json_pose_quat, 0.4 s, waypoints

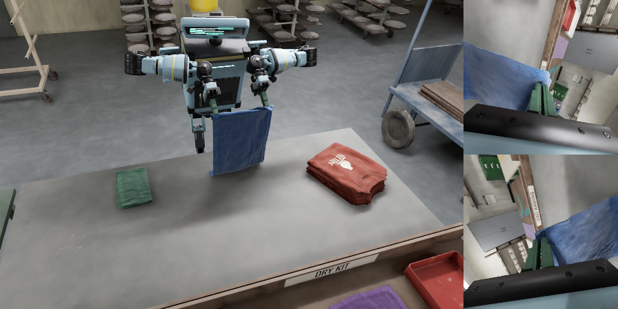R 545 -114 1215, 82 5 -57, -57 -3 -82, 4. L 532 127 1214, 82 3 -57, 57 3 82, 2. Base. Camera 1690 -373 2004, -72 21 -66, 26 96 3
{"right": {"position": [0.545, -0.114, 1.215], "rotation": [0.340, -0.645, 0.608, -0.315], "gripper": 0.004}, "left": {"position": [0.532, 0.127, 1.214], "rotation": [0.321, 0.614, 0.641, 0.332], "gripper": 0.002}, "base": [0.000, 0.000, 0.000]}

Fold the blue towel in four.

{"right": {"position": [0.574, -0.114, 1.183], "rotation": [0.324, -0.651, 0.615, -0.304]}, "left": {"position": [0.562, 0.130, 1.181], "rotation": [0.306, 0.619, 0.648, 0.320], "gripper": 0.000}}
